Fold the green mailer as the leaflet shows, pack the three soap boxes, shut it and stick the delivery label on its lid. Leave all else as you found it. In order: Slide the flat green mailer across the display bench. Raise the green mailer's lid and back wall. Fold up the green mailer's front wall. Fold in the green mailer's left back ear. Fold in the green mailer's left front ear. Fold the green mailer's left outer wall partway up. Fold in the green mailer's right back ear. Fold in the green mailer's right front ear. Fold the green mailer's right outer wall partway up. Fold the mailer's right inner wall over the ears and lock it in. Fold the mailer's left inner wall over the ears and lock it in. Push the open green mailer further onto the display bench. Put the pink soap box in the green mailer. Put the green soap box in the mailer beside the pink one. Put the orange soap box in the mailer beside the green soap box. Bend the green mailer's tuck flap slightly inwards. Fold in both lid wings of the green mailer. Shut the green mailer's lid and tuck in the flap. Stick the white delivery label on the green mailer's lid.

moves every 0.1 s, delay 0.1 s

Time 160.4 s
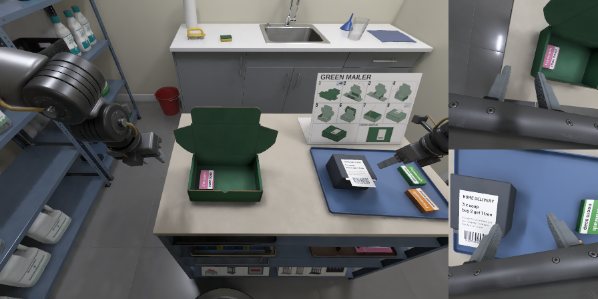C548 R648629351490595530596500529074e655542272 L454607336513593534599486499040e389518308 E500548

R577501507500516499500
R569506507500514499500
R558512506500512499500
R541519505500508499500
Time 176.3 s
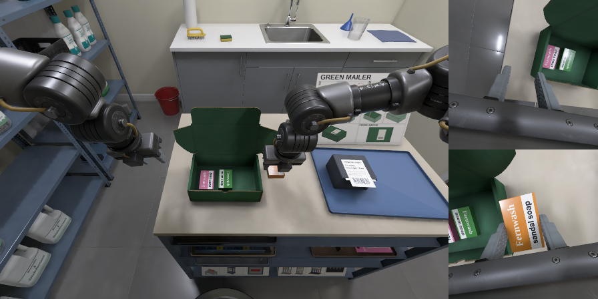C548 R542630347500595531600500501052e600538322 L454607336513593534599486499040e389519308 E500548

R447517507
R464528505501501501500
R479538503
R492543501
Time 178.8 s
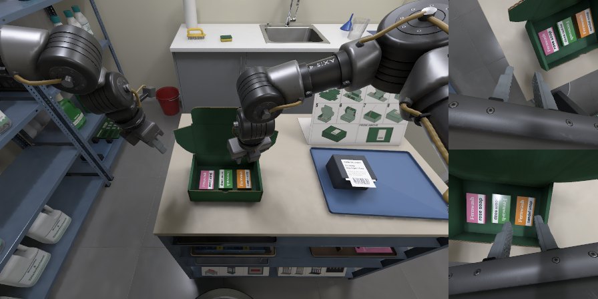C548 R520617347500595530593489536037e574524325 L456603345519596520577498436032e390517308 E500548

R495452505494463491500 L504493516499533507500
R495454511493463492500 L504492516499533507500
R495455516492463493500 L505493516499533507500
R496457520491464494500 L505493519499531506500
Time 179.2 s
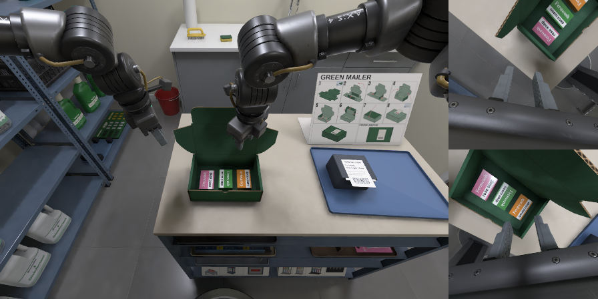C548 R518599349499597523563483576037e575510320 L458600351517598510542502409032e397514311 E500548

R497460523491465494500 L506496523499527506500e535489510
R497469527491469495500 L508501527499521504500
R498479530491473496500 L510508529500515503500
R499495530492481498500 L510516527500508502500
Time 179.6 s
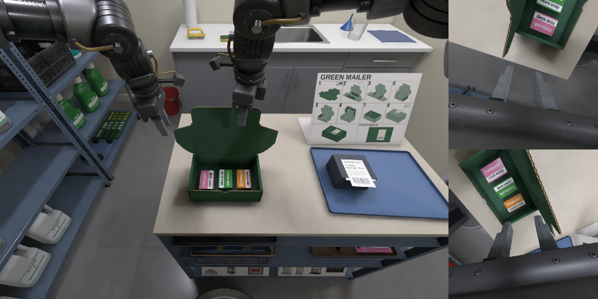C548 R517583357499599511522490597037e568502316 L460598360512599503507502400032e409511315 E500548

R499508526493487499500 L509522522
R500518517496493499500 L507524514
R500520509 L505522506
R500517502 L502516501
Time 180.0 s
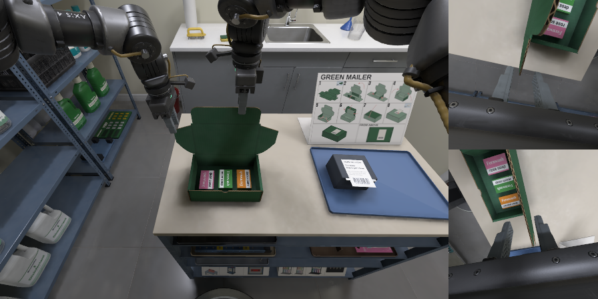C548 R516584367500600500502500600037e556506316 L464605368510599502499502400032e419516319 E500548

R500512500500500500464 L501509499500500500468
hold
R500502500
L500501500
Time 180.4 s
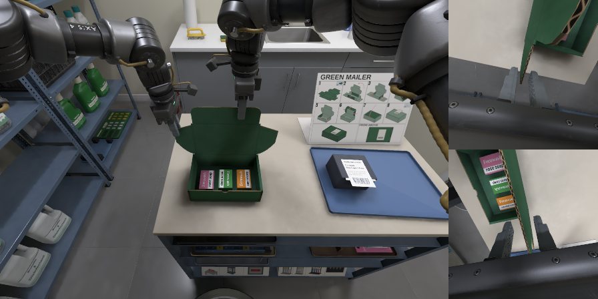C548 R516590368500600500501500600020e555509318 L464610369510599502499502400005e420519321 E500548

hold
hold
hold
hold
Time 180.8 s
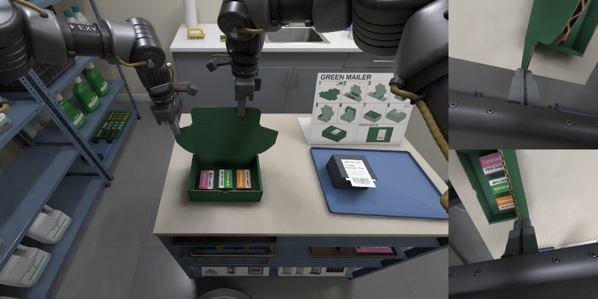C548 R516590368500600501501499600002e555509318 L464610369510599502499502400002e420519321 E500548

R500500499502500500500
R501501498506500500500
R501501496511500500500
R501501495515500500500 L500500500500500500500
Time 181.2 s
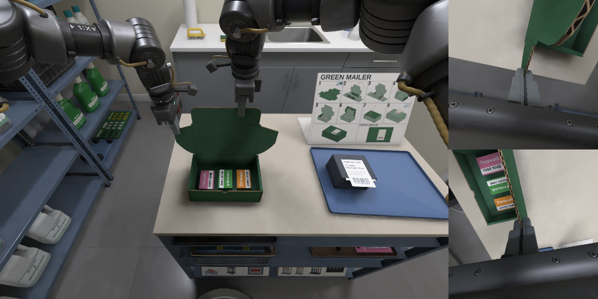C548 R516590367500600506501494600002e558508318 L464610369510599502499502400002e420519321 E500548

R501502494519500500500
R501503493522500500500e521488495
R500503492525500500500
R500504492525500500500
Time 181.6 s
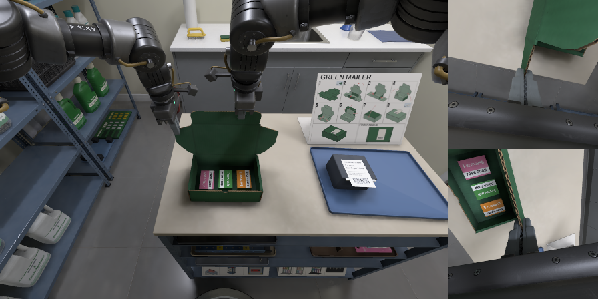C548 R516591364501594535501465594002e568503316 L464610369510599502499502400002e420519321 E500548

R500505493525500500500
R500505494525500499500
R501506494525500499500
R501506495525500499500
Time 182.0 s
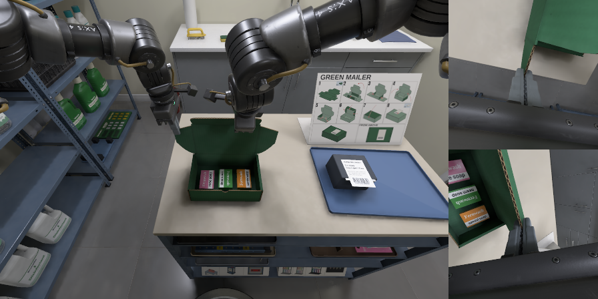C548 R516592362500579561501439579002e566502316 L464610369510599502499503400002e419519321 E500548

R501506495522500499500
R500505496519501499500
R500504497514501499500e458507495
R500503499510501499500e464502492
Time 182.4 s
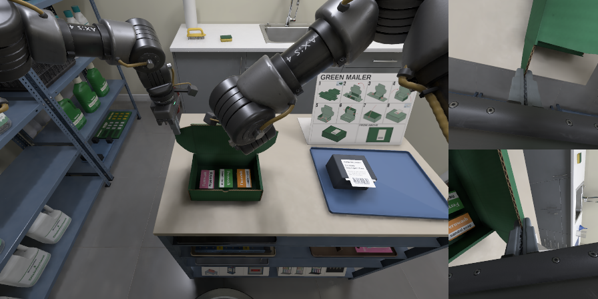C548 R516594360500560580501420560002e554504316 L464610369510599503499503400002e419519321 E500548

R500501500506500499500
hold
hold
hold
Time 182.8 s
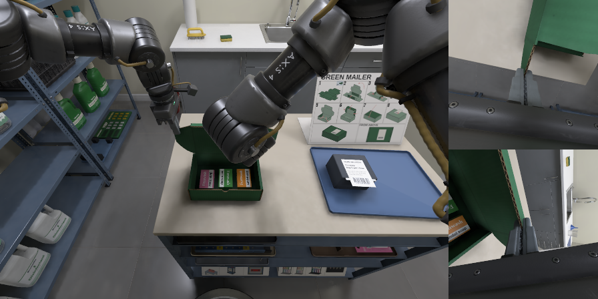C548 R516594359500555584501416555002e545505314 L464610369510599503499503400002e420519321 E500548

hold
R501499501497501500534
R501498502493501500500
R501495502487501500500
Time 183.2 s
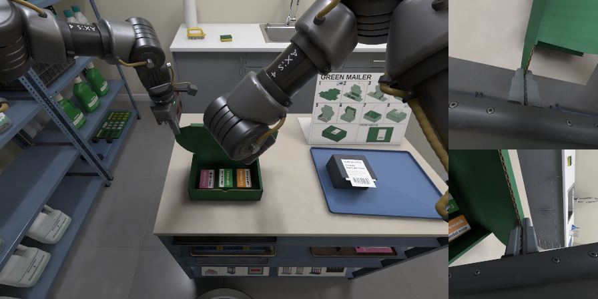C548 R516594360500558581501419558006e549503314 L464610369510599503499503400002e420519321 E500548

R502491501483501500500
R503486497481500500500
R506483494481499501500
R515487494480499502496
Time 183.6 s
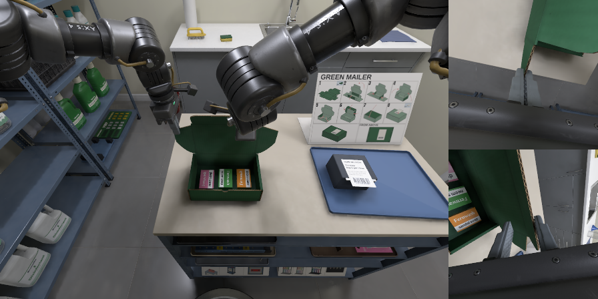C548 R517590359501573568501432573036e560500314 L464610369510599502499502400002e419519321 E500548

R525494497478499503500
R539505506474499505500e560508501
R548516514471498505500
R551524519470498505500
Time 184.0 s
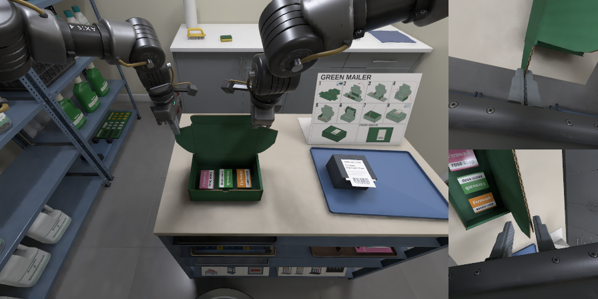C548 R528589360497591542502458591032e579499313 L464610369510599502499502400002e420520321 E500548

R547528519471498505500
R537530515476499504500
R525531511483499503500
R512530506490500501500
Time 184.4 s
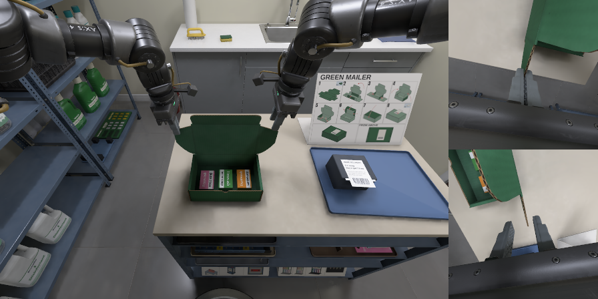C548 R544600366490599508501492600032e591509316 L464610368510599502499502400002e419519321 E500548

R504525503496500501500
R500518500
R499511500500500500468
R499505499
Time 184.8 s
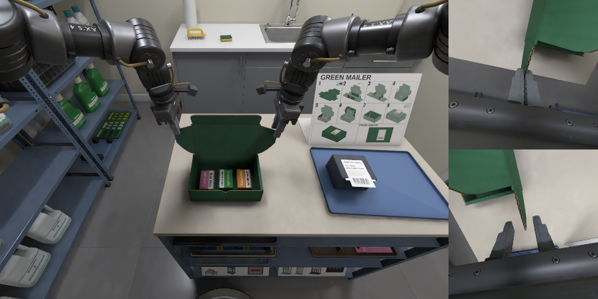C548 R546609368489599502501498600032e591517320 L464610369510599502499502400002e420519321 E500548

hold
R500500500
hold
hold
